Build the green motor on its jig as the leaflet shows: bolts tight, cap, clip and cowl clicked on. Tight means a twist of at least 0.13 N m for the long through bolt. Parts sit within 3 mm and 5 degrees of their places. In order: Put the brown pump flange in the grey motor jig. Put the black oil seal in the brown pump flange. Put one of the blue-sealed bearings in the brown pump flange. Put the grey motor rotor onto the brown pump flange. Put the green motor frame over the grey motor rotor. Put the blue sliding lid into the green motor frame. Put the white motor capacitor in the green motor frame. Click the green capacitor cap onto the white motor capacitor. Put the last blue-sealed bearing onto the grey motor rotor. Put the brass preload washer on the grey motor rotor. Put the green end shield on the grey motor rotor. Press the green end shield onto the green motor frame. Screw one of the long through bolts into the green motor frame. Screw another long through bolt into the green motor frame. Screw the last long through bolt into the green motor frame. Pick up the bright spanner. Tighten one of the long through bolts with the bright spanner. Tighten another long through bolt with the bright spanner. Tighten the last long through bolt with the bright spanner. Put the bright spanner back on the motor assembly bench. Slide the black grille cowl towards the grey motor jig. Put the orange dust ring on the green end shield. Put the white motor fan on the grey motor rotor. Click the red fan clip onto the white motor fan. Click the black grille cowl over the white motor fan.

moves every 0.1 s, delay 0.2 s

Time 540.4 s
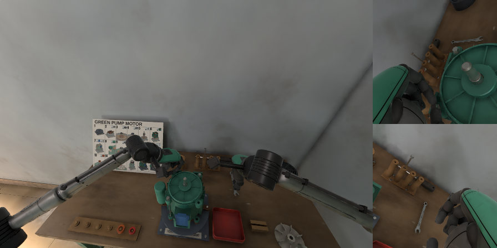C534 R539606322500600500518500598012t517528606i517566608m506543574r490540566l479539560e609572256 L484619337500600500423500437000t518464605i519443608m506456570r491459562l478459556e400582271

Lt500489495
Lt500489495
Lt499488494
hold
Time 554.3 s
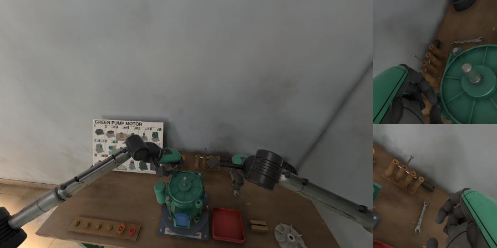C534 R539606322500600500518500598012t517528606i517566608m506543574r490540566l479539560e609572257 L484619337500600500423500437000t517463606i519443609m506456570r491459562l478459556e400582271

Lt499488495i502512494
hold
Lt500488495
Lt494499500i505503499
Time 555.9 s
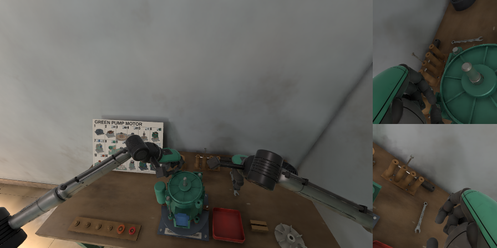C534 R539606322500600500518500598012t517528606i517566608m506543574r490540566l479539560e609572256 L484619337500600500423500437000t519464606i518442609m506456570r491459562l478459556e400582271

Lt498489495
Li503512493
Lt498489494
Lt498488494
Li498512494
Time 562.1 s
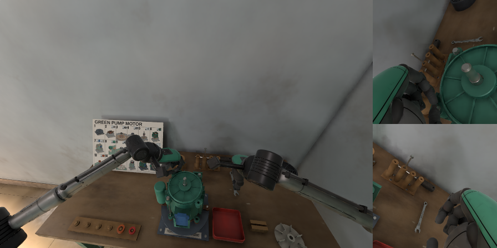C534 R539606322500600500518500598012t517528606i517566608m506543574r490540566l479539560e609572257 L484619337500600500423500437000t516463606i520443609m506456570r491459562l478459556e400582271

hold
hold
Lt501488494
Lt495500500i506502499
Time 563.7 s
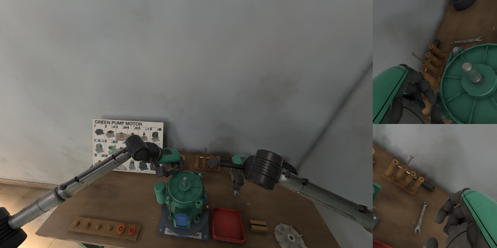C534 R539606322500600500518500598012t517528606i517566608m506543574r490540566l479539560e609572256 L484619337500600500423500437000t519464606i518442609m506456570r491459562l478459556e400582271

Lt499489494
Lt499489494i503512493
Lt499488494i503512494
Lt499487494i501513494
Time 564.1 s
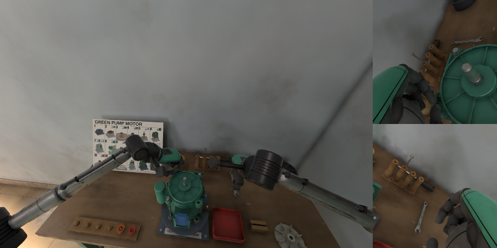C534 R539606322500600500518500598012t517528606i517566608m506543574r490540566l479539560e609572256 L484619337500600500423500437000t516464606i520442609m506456570r491459562l478459556e400582271

hold
Lt501488495i496511494
Lt497499500i500499500
Lt496502500i503497500
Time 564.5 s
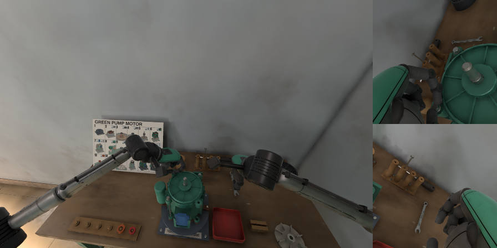C534 R539606322500600500518500598012t517528606i517566608m506543574r490540566l479539560e609572257 L484619337500600500423500437000t511462606i526447608m506456570r491459562l478459556e400582271

Lt496503500i505497500
Lt499504500i502496500
Lt505504500i497495501
Lt510503499i493494500
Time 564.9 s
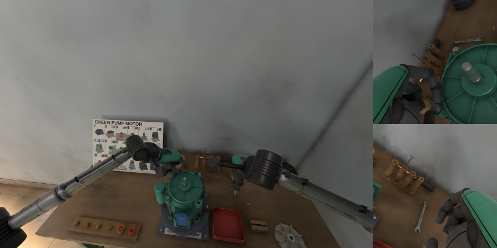C534 R539606322500600500518500598012t517528606i517566608m506543574r490540566l479539560e609572256 L484619337500600500423500437000t507463606i527444608m506456570r491459562l478459556e400582271

Lt510502500i491496500
Lt506500499i494501499
L500500500t503495498i499507498
Lt501490496i501512496
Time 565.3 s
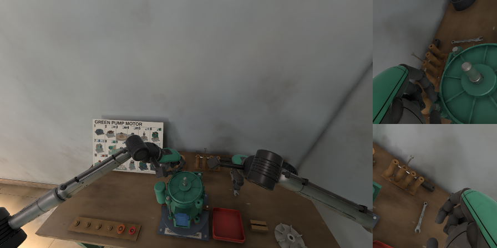C534 R539606322500600500518500598012t517528606i517566608m506543574r490540566l479539560e609572256 L484619337500600500423500437005t518467605i518438608m506456570r491459562l478459556e400582271

Lt501488496i502512496
Lt499490496i502511495
Li502511495
Lt499489495i502511494
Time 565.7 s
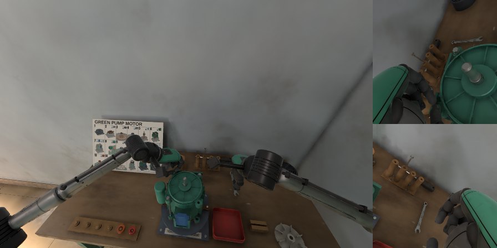C534 R539606322500600500518500598012t517528606i517566608m506543574r490540566l479539560e609572256 L484619337500600500423500437000t518464605i518443608m506456570r491459562l478459556e400582271

hold
Lt499488495
hold
Lt500488495i503512495
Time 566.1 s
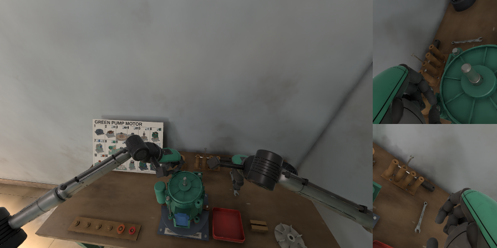C534 R539606322500600500518500598012t517528606i517566608m506543574r490540566l479539560e609572257 L484619337500600500423500437000t515463606i518443609m506456570r491459562l478459556e400582271

Lt500487495
hold
Lt494500499i502500499
Lt494503500i503496500
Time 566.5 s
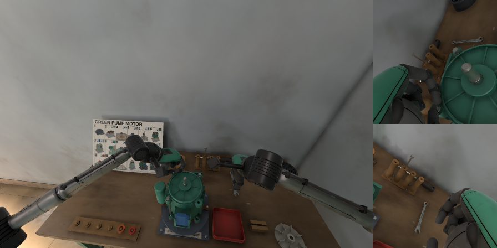C534 R539606322500600500518500598012t517528606i517566608m506543574r490540566l479539560e609572257 L484619337500600500423500437000t512461606i525446609m506456570r491459562l478459556e400582271

Lt497505500i503495500
Lt502505500i499494501
Lt508504500i494494501
Lt511503500i491495501
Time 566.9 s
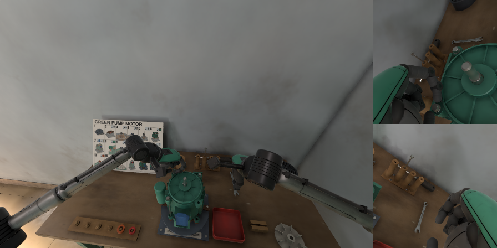C534 R539606322500600500518500598012t517528606i517566608m506543574r490540566l479539560e609572256 L484619337500600500423500437001t508465606i527443608m506456570r491459562l478459556e400582271

Lt508501500i493499500
Lt504497498i497505498
Lt502491497i501511496
Lt501488496i502513495
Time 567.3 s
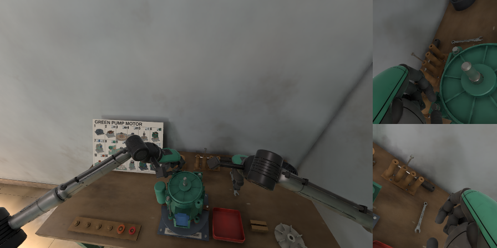C534 R539606322500600500518500598012t517528606i517566608m506543574r490540566l479539560e609572256 L484619337500600500423500437004t518466605i518440608m506456570r491459562l478459556e400582271

Lt498491497
Lt498490496i502511495
Li502511494
Lt498490495
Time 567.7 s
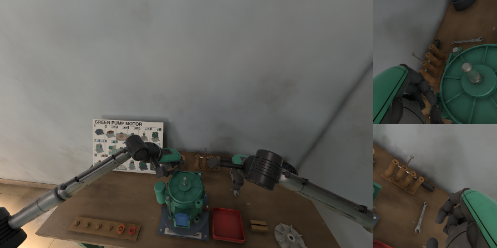C534 R539606322500600500518500598012t517528606i517566608m506543574r490540566l479539560e609572257 L484619337500600500423500437000t518463606i519443609m506456570r491459562l478459556e400582271

Lt499489494i502512493
Li503512494
Lt499488494
hold
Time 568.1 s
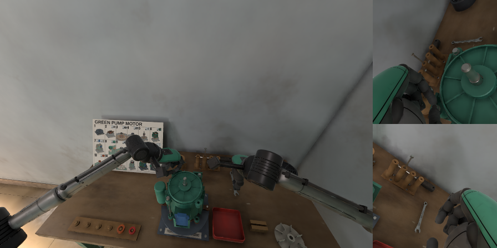C534 R539606322500600500518500598012t517528606i517566608m506543574r490540566l479539560e609572257 L484619337500600500423500437000t516463606i520443609m506456570r491459562l478459556e400582271

Lt500487495i497511494
Lt496499500i502500500
Lt495502500i504497500
Lt495504500i504496500
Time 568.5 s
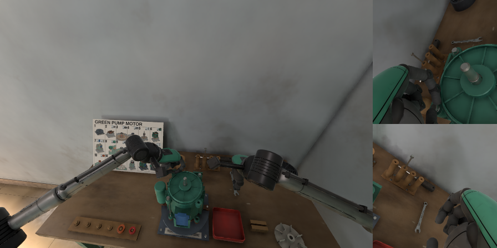C534 R539606322500600500518500598012t517528606i517566608m506543574r490540566l479539560e609572257 L484619337500600500423500437000t511461606i524446609m506456570r491459562l478459556e400582271

Lt499504500i501495500
Lt506504500i496494501
Lt511503500i492495501
Lt510502499i491497500
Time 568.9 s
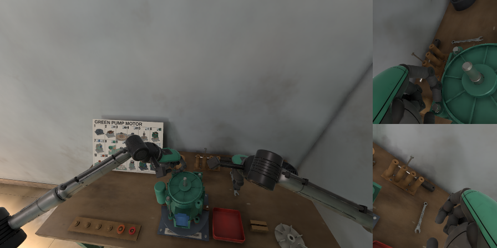C534 R539606322500600500518500598012t517528606i517566608m506543574r490540566l479539560e609572256 L484619337500600500423500437002t509465606i526441608m506456570r491459562l478459556e400582271

L500500500t506499499i495502499
Lt502494498i499508497
Lt501489496i502513495
Lt498489496i502512495
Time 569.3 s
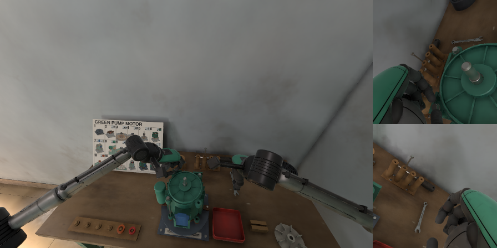C534 R539606322500600500518500598012t517528606i517566608m506543574r490540566l479539560e609572256 L484619337500600500423500437001t519465605i518441608m506456570r491459562l478459556e400582271

hold
hold
Lt499490495i503512494
Lt499489495
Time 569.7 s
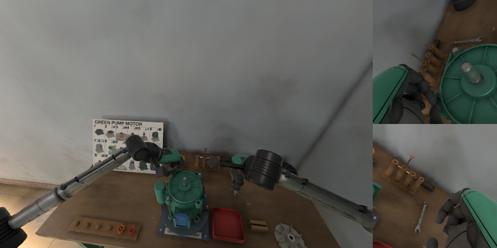C534 R539606322500600500518500598012t517528606i517566608m506543574r490540566l479539560e609572257 L484619337500600500423500437000t517463606i518442609m506456570r491459562l478459556e400582271

hold
Lt499488495i496510494
hold
Lt503489495i496509495
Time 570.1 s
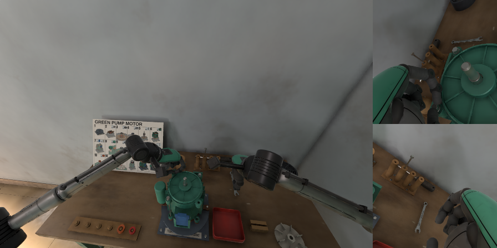C534 R539606322500600500518500598012t517528606i517566608m506543574r490540566l479539560e609572257 L484619337500600500423500437000t512461606i525447608m506456570r491459562l478459556e400582271

Lt499500500i503500500
Lt497502500i505497501
Lt495504500i505494501
Lt498504500
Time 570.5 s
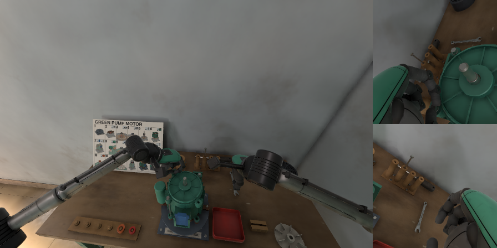C534 R539606322500600500518500598012t517528606i517566608m506543574r490540566l479539560e609572257 L484619337500600500423500437000t511461606i524448608m506456570r491459562l478459556e399582271

Lt503504500i498494501
Lt508503500i493494501
Lt510503500i490495501
Lt508501500i494500500
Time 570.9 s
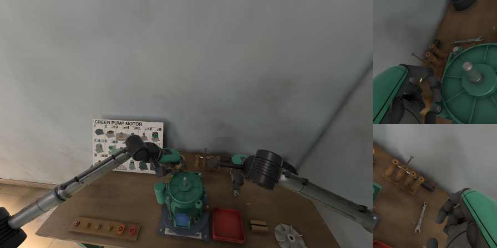C534 R539606322500600500518500598012t517528606i517566608m506543574r490540566l479539560e609572256 L484619337500600500423500437002t510465606i526441608m506456570r491459562l478459556e400582271

Lt504496499i498506498
L500500500t501490497i501512496
Lt501488495i502513495
Lt498490496
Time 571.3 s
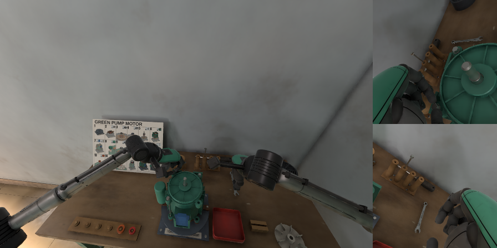C534 R539606322500600500518500598012t517528606i517566608m506543574r490540566l479539560e609572256 L484619337500600500423500437000t519464605i518442608m506456570r491459562l478459556e400582271

Li502511494
Li502512493
Lt499490494
Lt499489494
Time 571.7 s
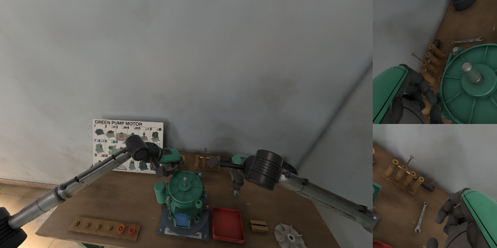C534 R539606322500600500518500598012t517528606i517566608m506543574r490540566l479539560e609572256 L484619337500600500423500437000t517463606i518442609m506456570r491459562l478459556e400582271

Lt498488495i503512494
hold
Lt499488495
Li497512493
Lt495500499i502500499
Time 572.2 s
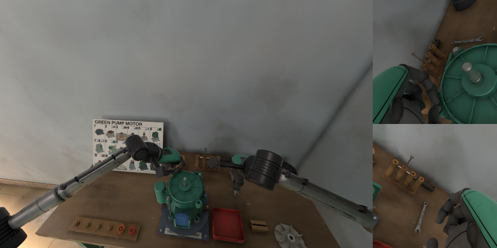C534 R539606322500600500518500598012t517528606i517566608m506543574r490540566l479539560e609572256 L484619337500600500423500437000t514462606i523444609m506456570r491459562l478459556e400582271

Lt494503500i503497500
Lt496504500
Lt501504500i500494501
Lt507503500i495494501
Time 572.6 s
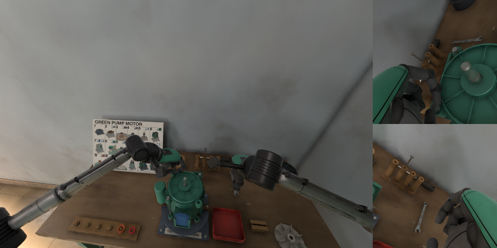C534 R539606322500600500518500598012t517528606i517566608m506543574r490540566l479539560e609572257 L484619337500600500423500437000t508462606i526446608m506456570r491459562l478459556e400582271

Lt511503500i492494501
Lt509502500i492498500
Lt505498499i496503499
Lt502492497i500510497
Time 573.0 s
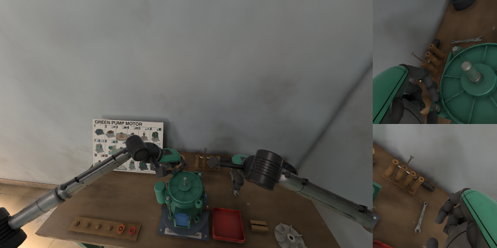C534 R539606322500600500518500598012t517528606i517566608m506543574r490540566l479539560e609572256 L484619337500600500423500437004t514466606i522439609m506456570r491459562l478459556e400582271

Lt501488495i502513495
Lt498490496i502511495
Li502511495
hold
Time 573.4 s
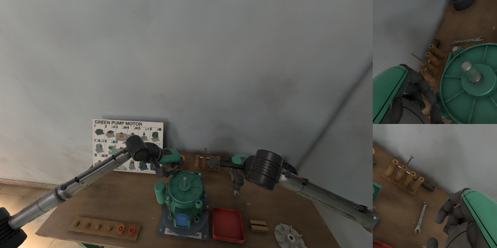C534 R539606322500600500518500598012t517528606i517566608m506543574r490540566l479539560e609572256 L484619337500600500423500437000t519464605i518443608m506456570r491459562l478459556e400582271

Lt499490495i503512494
Lt499489495
hold
Lt499488495i497511494
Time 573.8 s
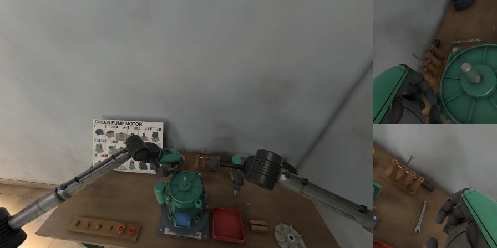C534 R539606322500600500518500598012t517528606i517566608m506543574r490540566l479539560e609572257 L484619337500600500423500437000t517463606i520443609m506456570r491459562l478459556e400582271

Lt501488495
hold
Lt498501500i501497501
Lt496503500i503495501
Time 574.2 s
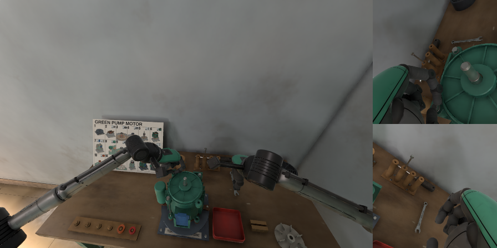C534 R539606322500600500518500598012t517528606i517566608m506543574r490540566l479539560e609572257 L484619337500600500423500437000t511460606i525449608m506456570r491459562l478459556e400582271

Lt495504500i503494501
Lt498504500i502494501
Lt504504500i497494501
Lt509504500i492494501
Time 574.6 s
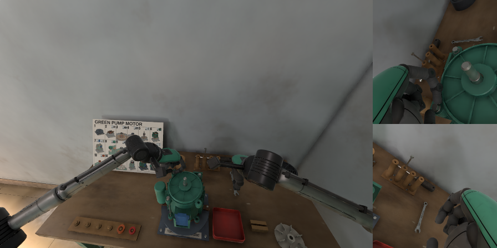C534 R539606322500600500518500598012t517528606i517566608m506543574r490540566l479539560e609572256 L484619337500600500423500437000t507463606i527445608m506456570r491459562l478459556e400582271

Lt510503500i491496500
Lt507500499i494501499
Lt503495498i499507498
Lt501489496i502512496
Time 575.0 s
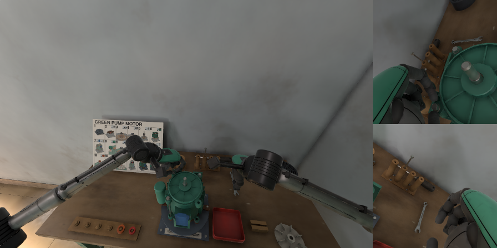C534 R539606322500600500518500598012t517528606i517566608m506543574r490540566l479539560e609572256 L484619337500600500423500437005t516467606i520438609m506456570r491459562l478459556e400582271

Lt501488496i502512495
Lt498490497i502511495
Lt498490496i502512494
Lt498490495
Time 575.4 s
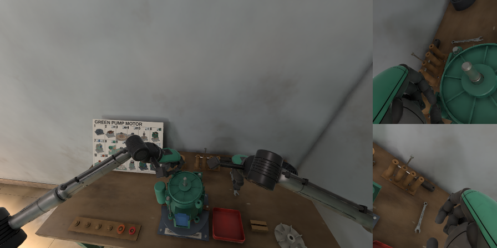C534 R539606322500600500518500598012t517528606i517566608m506543574r490540566l479539560e609572256 L484619337500600500423500437000t519464605i518442608m506456570r491459562l478459556e400582271

hold
Lt499489495i503512494
hold
Lt499488494
Li498512494
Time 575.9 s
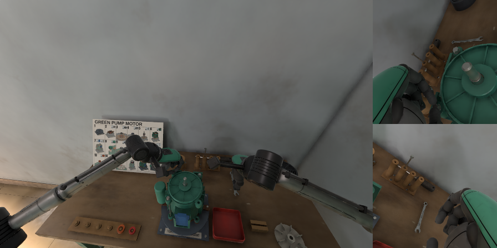C534 R539606322500600500518500598012t517528606i517566608m506543574r490540566l479539560e609572256 L484619337500600500423500437000t516463606i522443609m506456570r491459562l478459556e400582271

hold
Lt495500500i503499500
Lt494502500i503496500
Lt496503500i503495500
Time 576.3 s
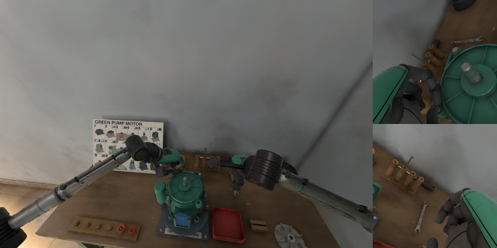C534 R539606322500600500518500598012t517528606i517566608m506543574r490540566l479539560e609572257 L484619337500600500423500437000t512462606i525447609m506456570r491459562l478459556e400582271

Lt501504500i499494501
Lt507504500i494494501
Lt510503500i491495501
Lt509501499i493498500
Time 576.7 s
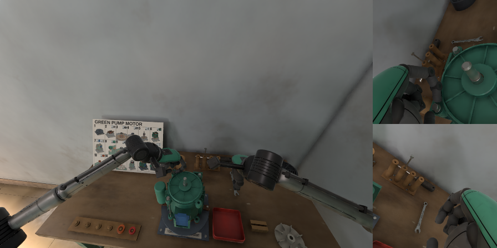C534 R539606322500600500518500598012t517528606i517566608m506543574r490540566l479539560e609572256 L484619337500600500423500437000t508464606i527443608m506456570r491459562l478459556e400582271

L500500500t505497498i497504498
Lt502491497i501510497
Lt500488496i502513495
Lt498491497i502511496
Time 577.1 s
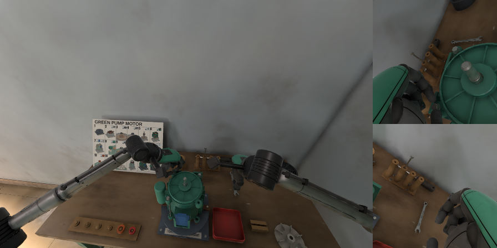C534 R539606322500600500518500598012t517528606i517566608m506543574r490540566l479539560e609572256 L484619337500600500423500437002t519465605i518441608m506456570r491459562l478459556e400582271

Lt498490496i502511495
hold
Lt499490495i502512494
Lt499489494
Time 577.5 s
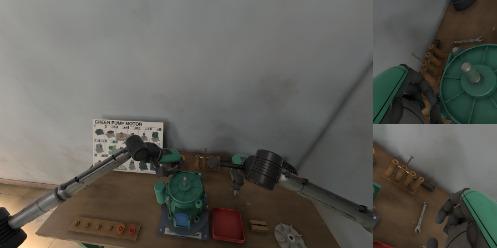C534 R539606322500600500518500598012t517528606i517566608m506543574r490540566l479539560e609572257 L484619337500600500423500437000t517463606i518443609m506456570r491459562l478459556e400582271

Lt499488494i503512494
hold
hold
Lt500488495i497511494
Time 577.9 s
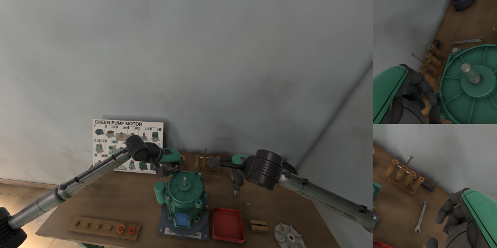C534 R539606322500600500518500598012t517528606i517566608m506543574r490540566l479539560e609572257 L484619337500600500423500437000t515463606i522444609m506456570r491459562l478459556e400582271

Lt495499500i501500500
Lt494502500i503497500
Lt495503500i503495501
Lt499504500i501494501
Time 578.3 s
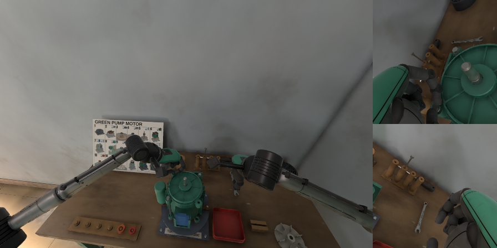C534 R539606322500600500518500598012t517528606i517566608m506543574r490540566l479539560e609572257 L484619337500600500423500437000t510461606i526447608m506456570r491459562l478459556e400582271

Lt505504499i496493501
Lt510503500i492494501
Lt510502500i492496501
Lt506499499i495502499
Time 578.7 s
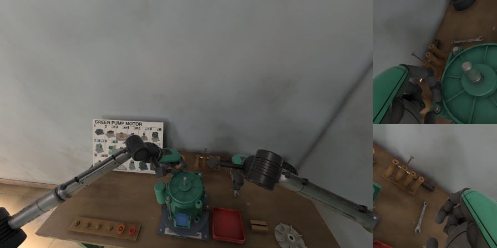C534 R539606322500600500518500598012t517528606i517566608m506543574r490540566l479539560e609572256 L484619337500600500423500437003t511466606i525440609m506456570r491459562l478459556e400582271

Lt503494497i500508497
Lt501489496i502513495
Lt499489496i502512495
hold
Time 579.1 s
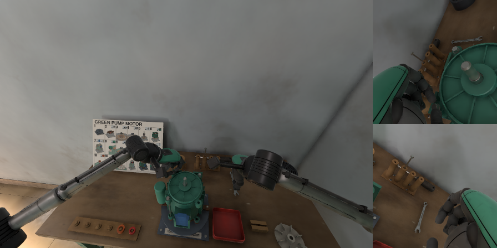C534 R539606322500600500518500598012t517528606i517566608m506543574r490540566l479539560e609572256 L484619337500600500423500437001t519465605i518441608m506456570r491459562l478459556e400582271

Lt498490496
Li502512494
Lt499489495
Lt499489495i503512494
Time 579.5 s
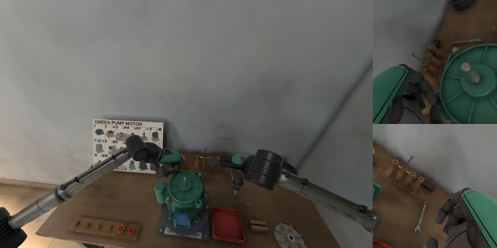C534 R539606322500600500518500598012t517528606i517566608m506543574r490540566l479539560e609572257 L484619337500600500423500437000t517463606i518442609m506456570r491459562l478459556e400582271

Lt499488494
hold
Lt500488495i497511494
Lt496499500i501501500
